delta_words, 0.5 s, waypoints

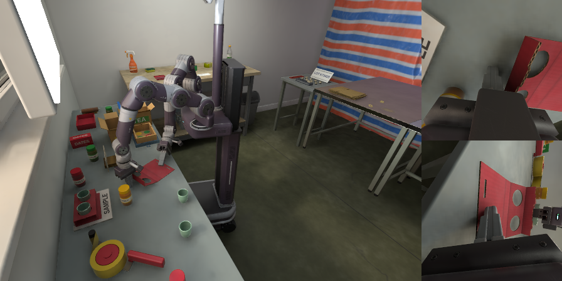R -261 760 955, -13 52 -85, -8 -86 -51, 0. L -384 761 789, 0 100 -1, 59 1 81, 0. Base. Camera 775, 1 53 85, 100 -2 0

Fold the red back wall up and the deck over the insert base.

R right 2 down 13 away 2 tipaway 1 open 5 L right 10 up 19 away 14 tipaway 0 B500500500
